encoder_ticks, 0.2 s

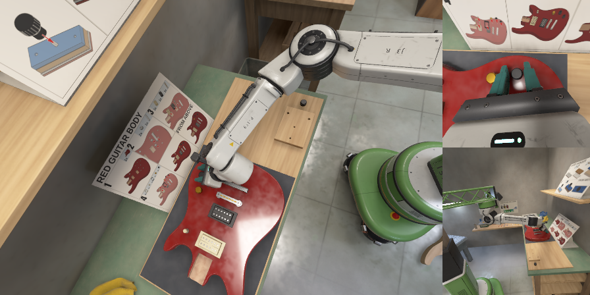R joints 39 81 -109 77 -139 52 79, 996 -50 932, 64 -18 -74, -28 -96 0, 33. Torso joints 528. Base. Camera 804 160 1678, 13 -37 -92, -98 8 -18
2495,2971,808,2923,467,2645,2944,33,528,0,0,2048

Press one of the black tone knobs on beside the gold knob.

2495,2971,808,2923,468,2645,2943,33,527,0,0,2048
